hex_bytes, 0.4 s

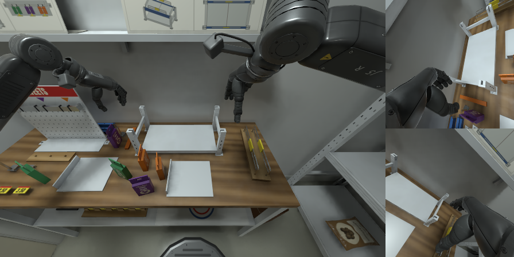R 119 213 325, 0 100 0, 0 0 100, 96, tips 15 -12 123, 21 106 124, 4 106 125, -13 107 122, -28 104 102. L -305 272 424, -15 98 12, -72 -2 -70, 50, tips 15 -14 124, 21 -79 126, 4 -79 125, -12 -80 122, -27 -81 109. Base. Head 0 37. Camera 523, 0 68 73, 100 0 0

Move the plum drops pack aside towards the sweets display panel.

8047FF7FF8008008000008008008008008008008008008008008008008008008006C19C2AC8971679DDDA658067597E77FF8657F48008417F380082C80080081A802800800800800800
